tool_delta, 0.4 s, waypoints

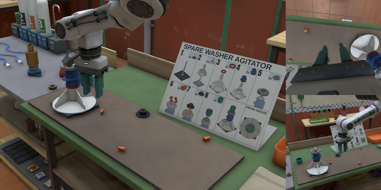R -158 471 943, 0 100 0, -89 0 47, 38. Base. Camera 635, 0 46 89, 100 -1 0

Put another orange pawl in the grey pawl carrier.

R556371583500500467500 B500500500
